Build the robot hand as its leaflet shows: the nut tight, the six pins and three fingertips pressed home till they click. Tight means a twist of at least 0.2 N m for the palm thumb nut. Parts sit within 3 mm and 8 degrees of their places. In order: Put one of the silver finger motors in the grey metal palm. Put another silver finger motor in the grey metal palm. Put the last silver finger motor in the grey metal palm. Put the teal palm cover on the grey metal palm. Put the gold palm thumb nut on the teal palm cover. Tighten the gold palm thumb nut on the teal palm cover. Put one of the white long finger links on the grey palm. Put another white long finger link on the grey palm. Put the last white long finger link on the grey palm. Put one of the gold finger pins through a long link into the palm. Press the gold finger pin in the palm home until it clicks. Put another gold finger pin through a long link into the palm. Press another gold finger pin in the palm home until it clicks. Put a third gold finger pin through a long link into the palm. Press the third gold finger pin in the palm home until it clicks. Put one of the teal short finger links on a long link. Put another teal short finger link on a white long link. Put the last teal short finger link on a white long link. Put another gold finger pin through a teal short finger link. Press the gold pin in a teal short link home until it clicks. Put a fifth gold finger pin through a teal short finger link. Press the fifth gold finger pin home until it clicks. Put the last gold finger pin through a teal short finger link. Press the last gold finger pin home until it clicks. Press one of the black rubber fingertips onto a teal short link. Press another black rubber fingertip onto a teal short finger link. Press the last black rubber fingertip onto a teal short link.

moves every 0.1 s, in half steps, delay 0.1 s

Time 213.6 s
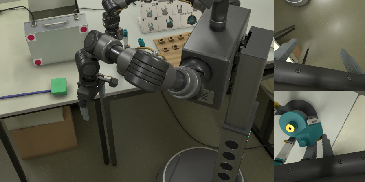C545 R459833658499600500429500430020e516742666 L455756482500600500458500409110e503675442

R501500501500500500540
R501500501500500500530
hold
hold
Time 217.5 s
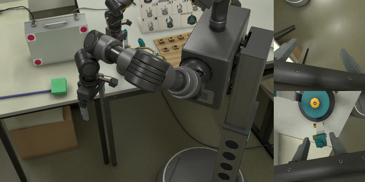C545 R464826654500600500570500429050e517731667 L454756482500600500458500409110e503675442

R511416503500506500500
R531428511500514500500
R555446517500524500474
R583472527500536500500e565476565
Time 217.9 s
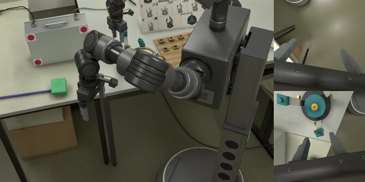C545 R467812654500600500567500425050e522720670 L454756482500600500458500409110e503675442

R604490531500546500500e579486576
R619506535499552499500e588502582
R624512536499554499500e593510579
R625522535499554499500
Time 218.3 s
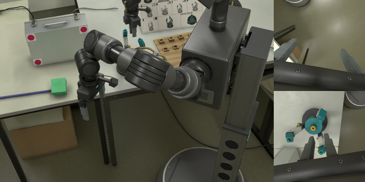C545 R490809661500600500537500407024e538717685 L455756482500600500458500409110e503675442

R622530532500552500500
R622542529499552499500
R619548526500550497500
R619552526500548497500e593534542
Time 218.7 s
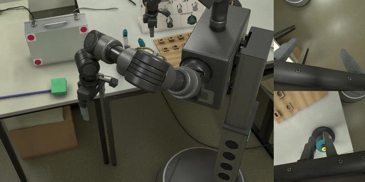C545 R515816667499600500500500400024e558723699 L455756482500600500458500409110e503675442

R616552523500546500500
R621552522500544500500
R622552520500540500500
R621550519500534500500
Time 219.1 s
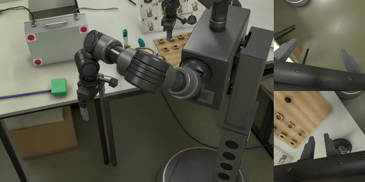C545 R539826672500600500468500405024e578731707 L455756482500600500458500409110e503675442

R622550518499534499500
R621550516499536499500
R620550513501538499500
R619548512501542499500
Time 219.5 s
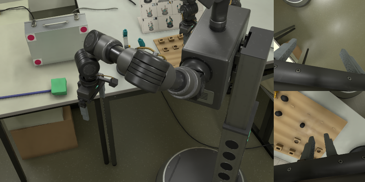C545 R561836675500600499448499415024e605741709 L455756482500600500458500409110e503675442

R622548512500550500500
R622550512500554500500e643514449
R622550512500556500500e632496444
R615550511500554500500e602480446
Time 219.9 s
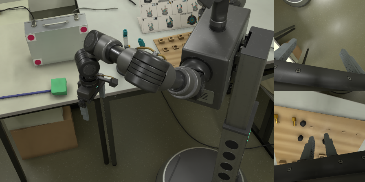C545 R589847678500600500419500441024e634747701 L455756482500600500458500409110e503675442

R602552509500548500500e573474459
R577550507501534501500e535476481
R554548508501524499500e500488500
R527538504500512500500e485498510
